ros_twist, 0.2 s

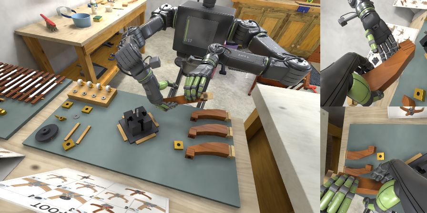R 538 31 1004, -72 56 -41, 61 22 -76, 50, tips 15 14 124, 21 79 125, 4 79 125, -13 80 121, -27 82 109. L 503 93 996, 61 19 -77, -76 43 -49, 45, tips 14 -15 124, 19 -75 125, 4 -75 125, -13 -75 121, -28 -75 109. Base. Camera 965 128 1385, -66 -23 -72, -40 91 7

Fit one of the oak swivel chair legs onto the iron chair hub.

right_twist: {linear: {x: 0.004, y: 0.019, z: -0.014}, angular: {x: 0.30, y: -0.04, z: 0.13}}
right_gripper: {position: 0.050}
right_thumb: {thumb_x: 0.000, thumb_y: 0.000, thumb_z: 0.000}
right_index: {index_x: 0.000, index_y: 0.000, index_z: 0.000}
right_middle: {middle_x: 0.000, middle_y: 0.000, middle_z: 0.000}
right_ring: {ring_x: 0.000, ring_y: 0.000, ring_z: 0.000}
right_little: {little_x: 0.000, little_y: 0.000, little_z: 0.000}
left_twist: {linear: {x: 0.000, y: 0.000, z: 0.000}, angular: {x: 0.00, y: 0.00, z: 0.00}}
left_gripper: {position: 0.030}
left_thumb: {thumb_x: 0.000, thumb_y: 0.000, thumb_z: 0.000}
left_index: {index_x: 0.000, index_y: 0.000, index_z: 0.000}
left_middle: {middle_x: 0.000, middle_y: 0.000, middle_z: 0.000}
left_ring: {ring_x: 0.000, ring_y: 0.000, ring_z: 0.000}
left_little: {little_x: 0.000, little_y: 0.000, little_z: 0.000}
cmd_vel: {linear: {x: 0.000, y: 0.000}, angular: {z: 0.00}}
